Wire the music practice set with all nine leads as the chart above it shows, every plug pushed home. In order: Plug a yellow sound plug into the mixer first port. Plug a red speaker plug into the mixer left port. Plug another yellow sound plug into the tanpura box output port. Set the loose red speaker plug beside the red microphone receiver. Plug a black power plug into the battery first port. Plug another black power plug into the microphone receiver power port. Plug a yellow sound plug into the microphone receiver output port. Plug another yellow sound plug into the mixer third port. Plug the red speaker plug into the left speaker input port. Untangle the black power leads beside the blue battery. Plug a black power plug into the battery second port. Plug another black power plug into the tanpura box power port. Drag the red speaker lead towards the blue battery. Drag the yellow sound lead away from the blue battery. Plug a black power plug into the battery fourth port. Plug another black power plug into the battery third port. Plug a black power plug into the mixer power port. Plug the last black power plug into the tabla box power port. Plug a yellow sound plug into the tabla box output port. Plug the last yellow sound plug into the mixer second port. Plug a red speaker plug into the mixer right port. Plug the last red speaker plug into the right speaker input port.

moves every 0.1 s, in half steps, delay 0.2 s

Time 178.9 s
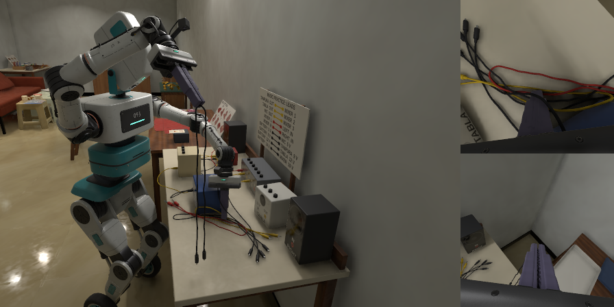C521 R480537432553564445442480421002e379532461 L498670502502594466402509518000e462594591

hold
hold
hold
hold
hold
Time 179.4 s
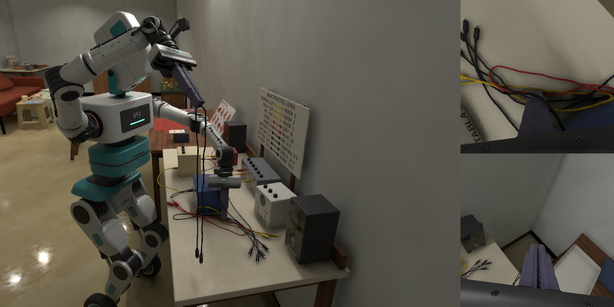C521 R480537432553564445442480421002e379532461 L498670502502594466402509518000e462594591

hold
hold
hold
hold
hold
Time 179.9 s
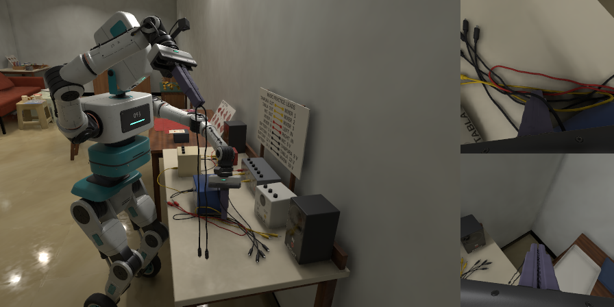C521 R480537432553564445442480421002e379532461 L498670502502594466402509517000e462594591

hold
hold
hold
hold
L501482506
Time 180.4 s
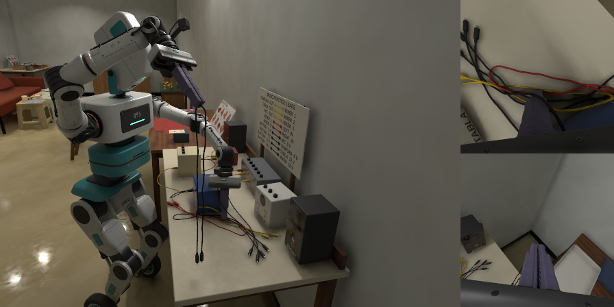C521 R480537432553564445442480421002e379532461 L498670502502594466402509518000e462594591

L499462514
L500446520e519462532
L498440522
L500434520
L497430516
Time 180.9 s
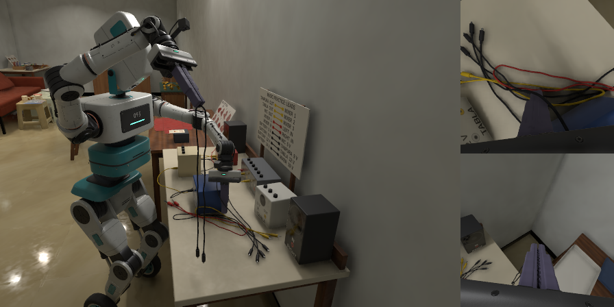C521 R480537432553564445442480421002e379532460 L497663505502594465402509517000e465589596

L498424504
L499422488
L501428462
L503438442
L501456446
